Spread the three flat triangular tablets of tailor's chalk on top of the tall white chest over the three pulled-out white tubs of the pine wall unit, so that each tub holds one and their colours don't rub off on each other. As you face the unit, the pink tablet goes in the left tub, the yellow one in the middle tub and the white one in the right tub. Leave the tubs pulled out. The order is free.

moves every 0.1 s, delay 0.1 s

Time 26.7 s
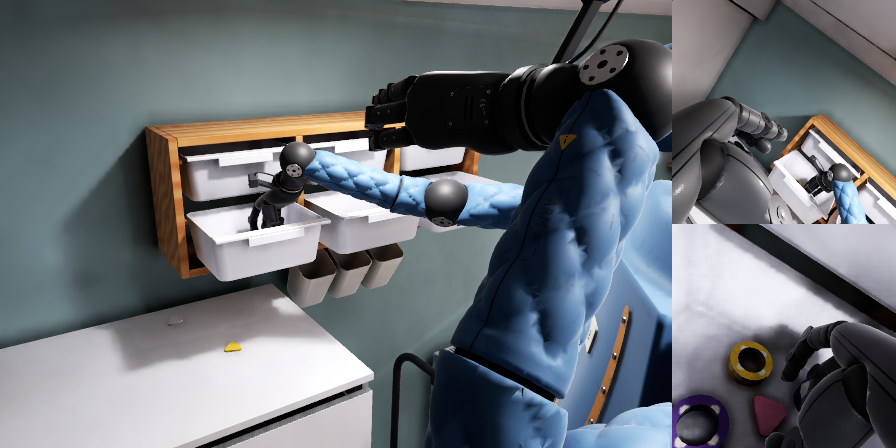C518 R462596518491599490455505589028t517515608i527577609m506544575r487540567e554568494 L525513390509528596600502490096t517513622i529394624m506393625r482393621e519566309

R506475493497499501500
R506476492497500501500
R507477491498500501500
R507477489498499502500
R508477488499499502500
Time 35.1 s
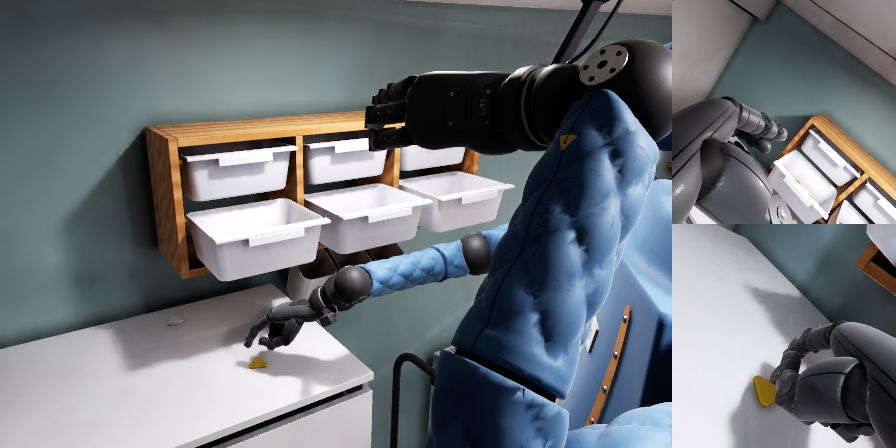C518 R468641482476597498410479539000t536577595i529609620m506540565r487538560e574598507 L525513390509528596600502491096t517513622i529394624m506393625r482393621e519566309

R496491501
R500496501499500500500
hold
hold
hold
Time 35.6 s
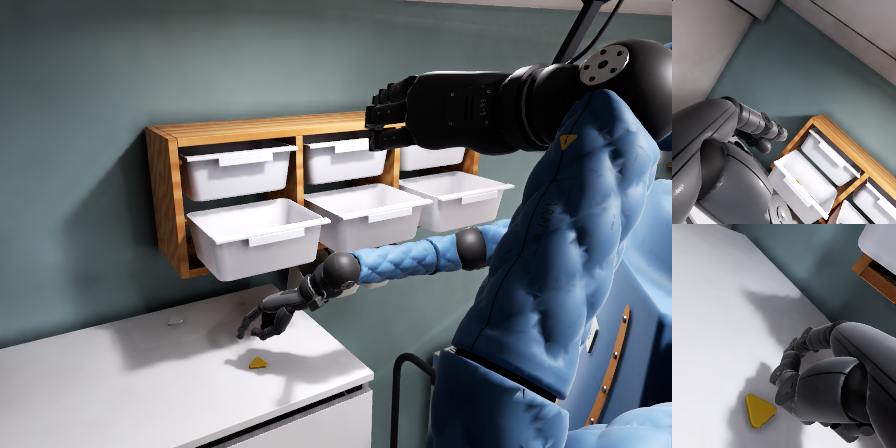C518 R467638483478597495410482540000t536577595i530610620m506540565r487538560e572597506 L525513390509528596600502490096t517513622i529394624m506393625r482393621e519566309

Rt499494508i500500501m500500501
Rt497473522i500498502m500501503r500500501
Rt491439530i500496503m500501505r500501503
Rt487429520i500496502m500503508r500502506
Rt485441505m500503507r500502506
Rt489464496i500498501
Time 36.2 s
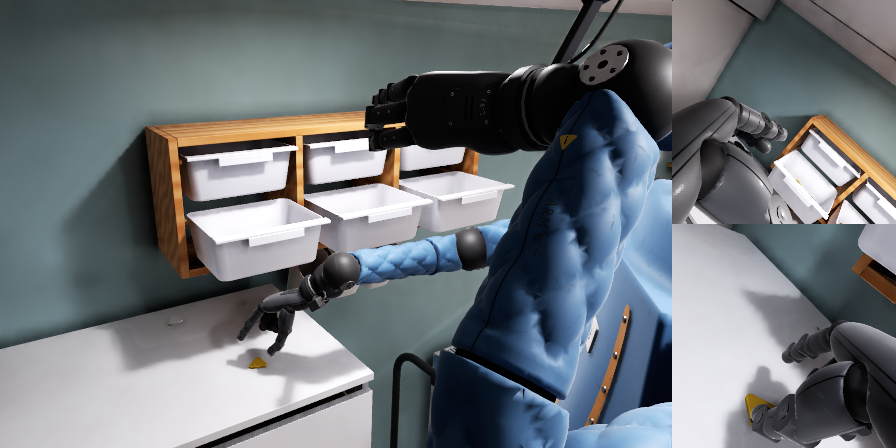C518 R467638483478597495410482540045t525513626i529606623m506542572r487539564e573597506 L525513390509528596600502490096t517513622i529394624m506393625r482393621e519566309

Rm500501502
hold
hold
hold
R501500501499501500500t500502501i500498501
R500501501499501499500t500507501i499492501
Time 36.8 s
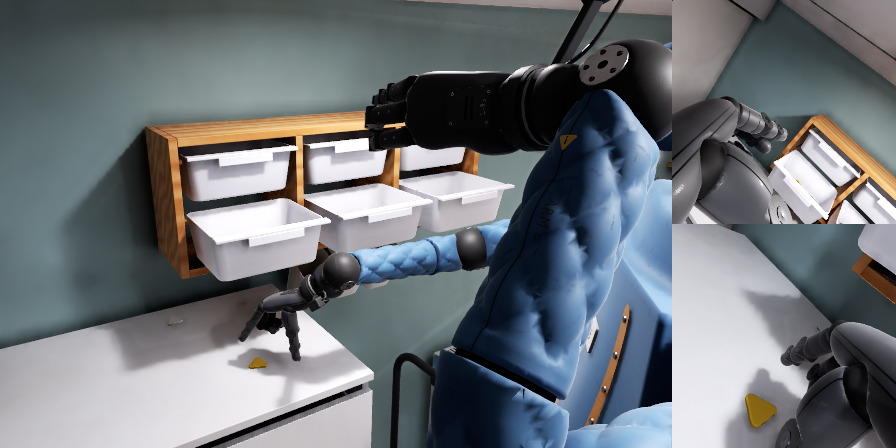C518 R467638483478597495410482540070t517488622i529605624m506544575r487540567e573597506 L525513390509528596600502490096t517513622i529394624m506393625r482393621e519566309

R499502501498502498500t500512501i499489501
R499503502497502498500t500513501i499488500
R498505503497502497500i499489494
R498505503496503497500i499488488
R498504503496503497500t499502496i499489485
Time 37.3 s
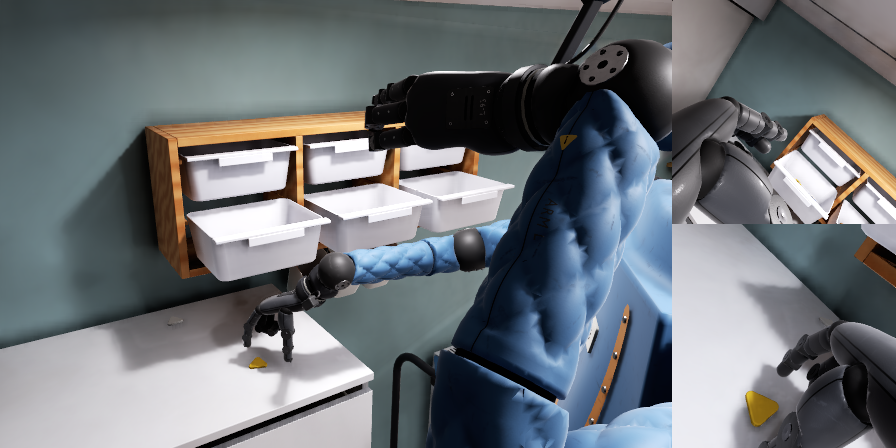C518 R465641484482598491411488544045t517503625i527586622m506544575r487540567e570597504 L525513390509528596600502490096t517513622i529394624m506393625r482393621e519566309

R499505503496503497500t500506491i500497493
R499505503497503497500t500511485i500497496
R499504503497503498500t500509492i500499499
R499503502497502498500t500501503i500494497m500500498r500500498
R499503502498501498500t500499499i500499499m500500501r500501500
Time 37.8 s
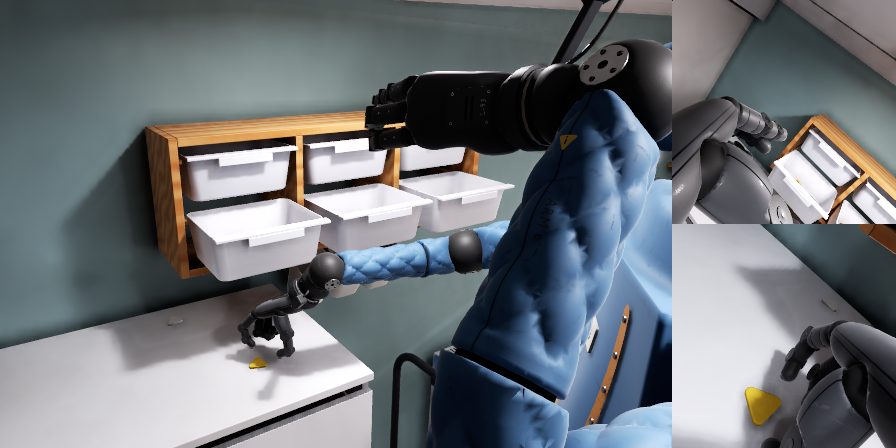C518 R464644485487598485413496550030t517514612i527577610m506544575r487540567e568596501 L525513390509528596600502490096t517513622i529394624m506393625r482393621e519566309

R499502502498501498500t500500497m500500501r500501500
R500501502498502499500t500504495i500499500m500500499r500500499
R501500501499502499500t500501495i500501500m500500499r500499500
R501501501t500499500i500499500
Rt500500498i500502500m500500501r500500501
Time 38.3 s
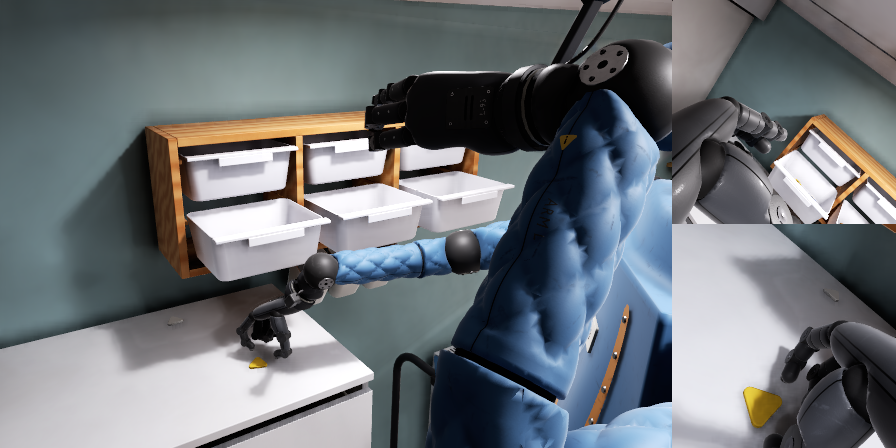C518 R463646486489598482415500552027t517516610i527575609m506544574r487540566e567596500 L525513390509528596600502490096t517513622i529394624m506393625r482393621e519566309

hold
hold
R498501496499498500500
R495505493499496500500
R495508494500497500500
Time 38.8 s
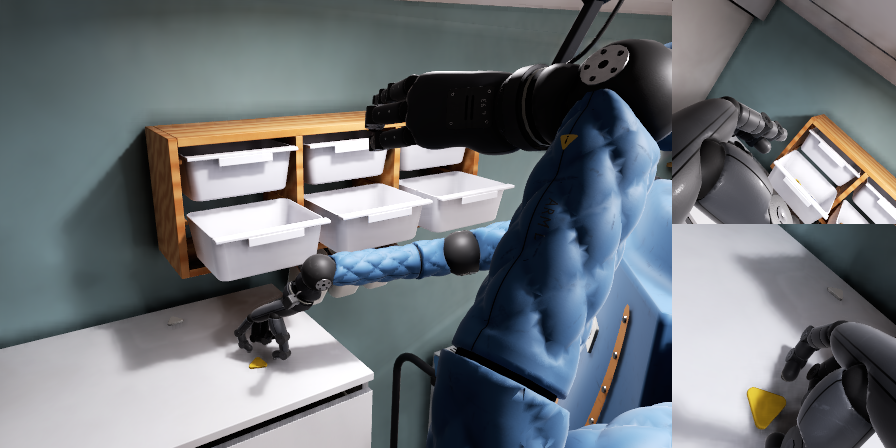C518 R461648485490598481413501550028t517516608i527577609m506544575r487540567e565596498 L525513390508528596600502491096t517513622i529394624m506393625r482393621e519566309

R498509497
R501507499500499500500
R502505500
hold
R502499499
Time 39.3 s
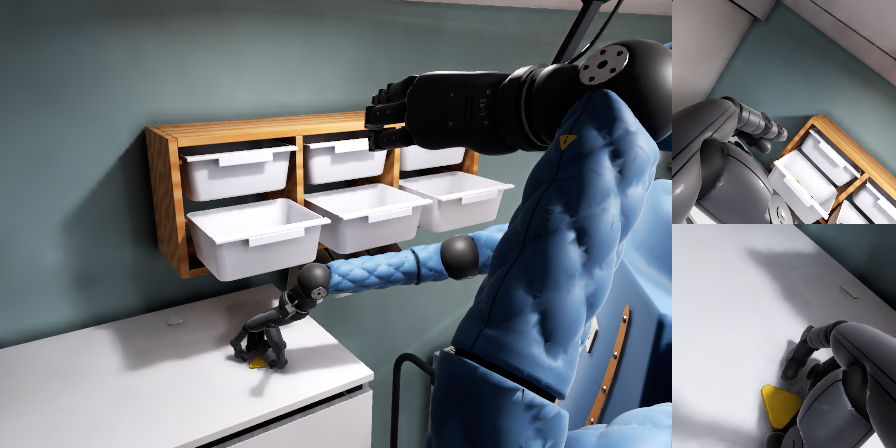C518 R460652484491598481412501548028t517516608i527577609m506544575r487540567e564597495 L525513390509528596600502490096t517513622i529394624m506393625r482393621e519566309

Rt500503500i500497500
Rt500505500i499495500
hold
R502499500t500504500i500495500
Ri500495500
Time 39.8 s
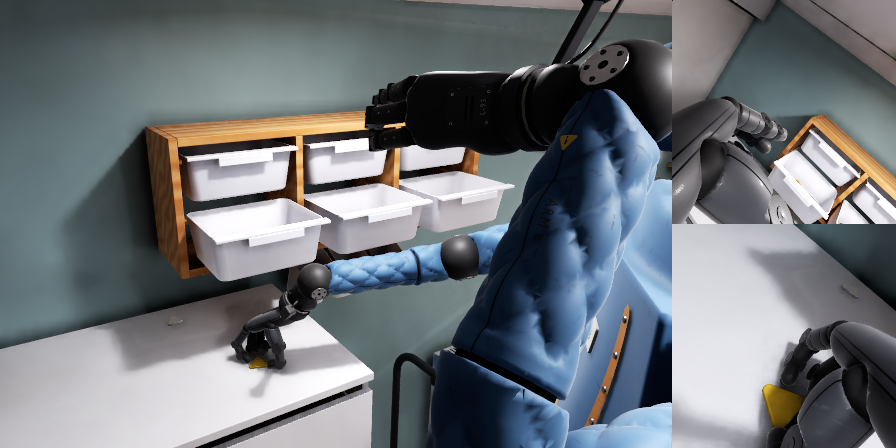C518 R460652484491598481412501548022t517520608i526572609m506544575r487540567e564597495 L525513390509528596600502490096t517513622i529394624m506393625r482393621e519566309

Rt500502500i500495500
Rt500502500i500495500
Rt500499500i500499500
Rt500501499i500498499m500500499r500500499
Rt500503499m500500497r500500497
Rt500504499i500496499
Rm500500497r500500497
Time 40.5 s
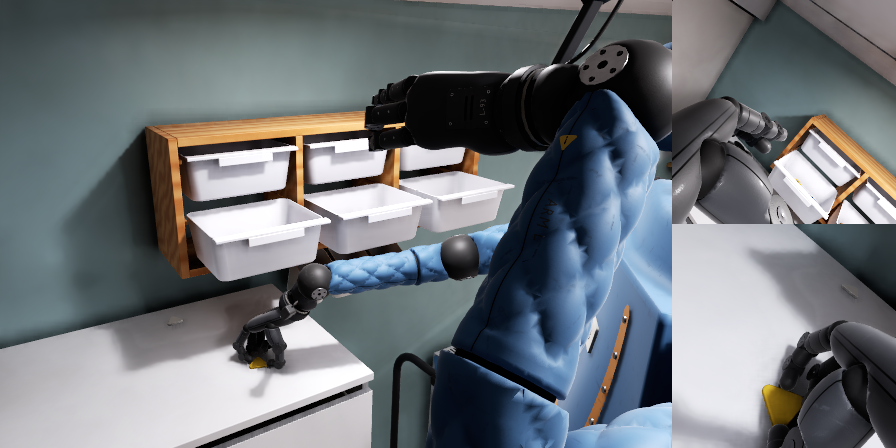C518 R460652484491598481412501548017t517522607i526568609m506544573r487540565e564597495 L525513390509528596600502490096t517513622i529394624m506393625r482393621e519566309

Rm500500497r500500497
Rm500500497
Rr500501498
R502498500
R502491500500500501500e499495504
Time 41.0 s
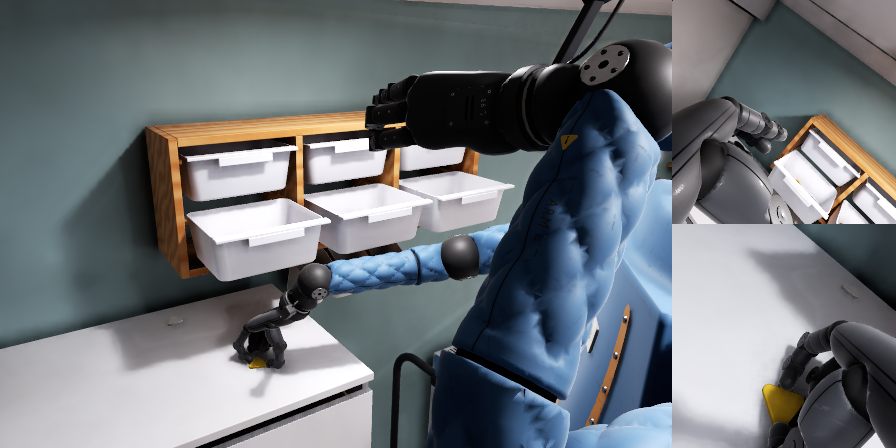C518 R461651484491598481412501548016t517523607i526568609m506544569r487541561e564597495 L525513390509528596600502490096t517513622i529394624m506393625r482393621e519566309

R504481498501501502500
R512471495502502505500
R520465491503503508500m500500498r500501498
R527462490504504511500i500495498m500500497
R532459488505504513500t501503499i500494497
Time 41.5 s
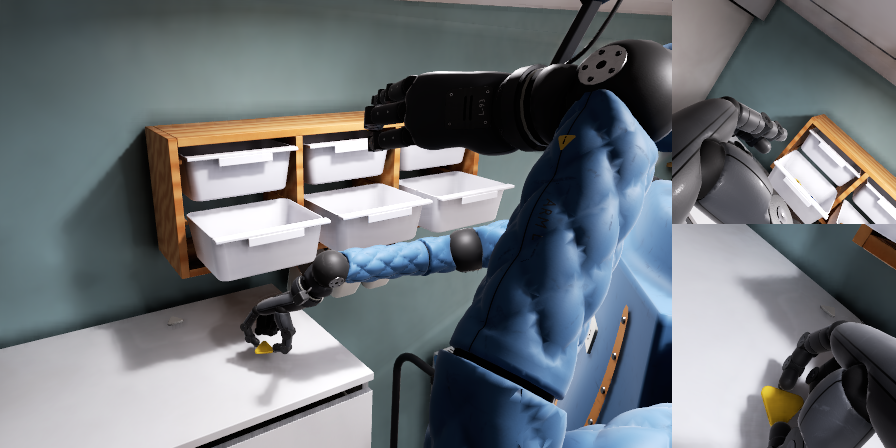C518 R467636481478597486415488552016t517524607i526568609m506544567r487542559e572597506 L525513390509528596600502490096t517513622i529394624m506393625r482393621e519566309

R535458489505504513500m500501498r500500498
R535457492505505512500t501504499i500493497m500501498e518497518
R534456496505505509500r500501498e514492516
R533454499505504507500t500505498e510489514
R532453504505503505500m500500499e508486514
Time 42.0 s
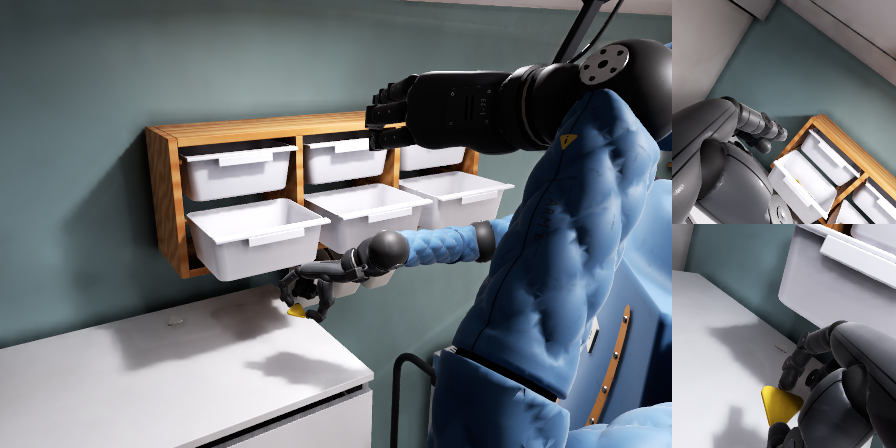C518 R483615478459591497424468556016t518523608i526567609m506545564r486543557e581596515 L525513390509528596600502490096t517513622i529394624m506393625r482393621e519566309

R531453508505503503500e507483514
R529453513503504501500e506480513
R527453518502504500500e508478514
R525456524502503499500e512476516
R524459530501503497500e515477516
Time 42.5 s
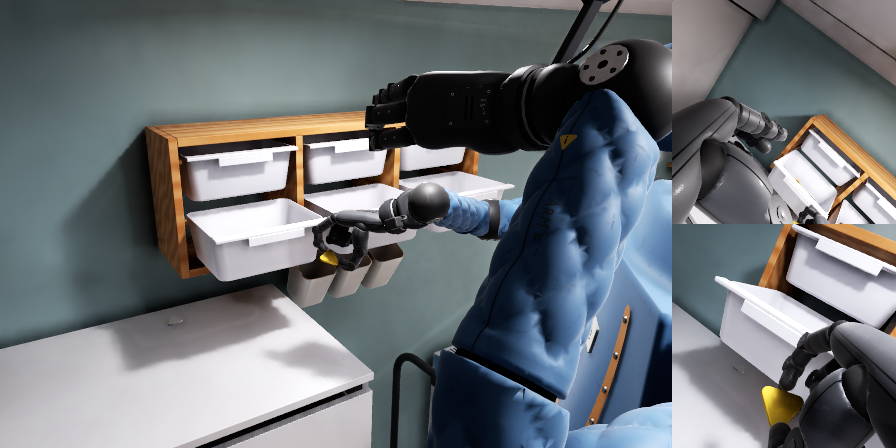C518 R500588487455589506429460559016t517523608i526567609m506545564r486543556e588584525 L525513390509528596600502490096t517513622i529394624m506393625r482393621e519566309

R524464535499503496500t501503498i500495498e521479517
R525469539498502497500t501501499i500497499r500499501
R527474541498502497500m500500502r500499502
R529480543498502496500m500499503
R530485544497501496500r500499502
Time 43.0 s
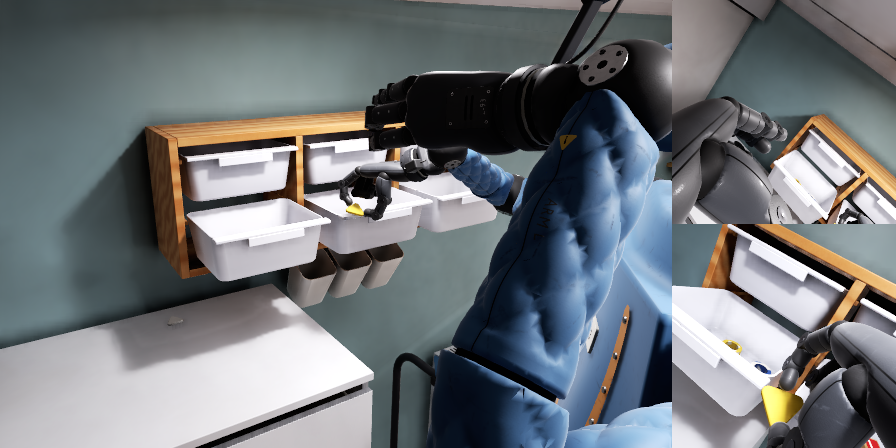C518 R514573509461592505430467563016t518523608i526567609m506545565r487542558e605573535 L525513391509528596600502490096t517513622i529394624m506393625r482393621e519566309

R532490544496501496500
R533494543496501494500t500502499i500496499
R534497542495500493500i500495498
R535499542494500492500t500503499m500501499r500501499
R536501541494500491500t500504498i499494497m500501498r500501498
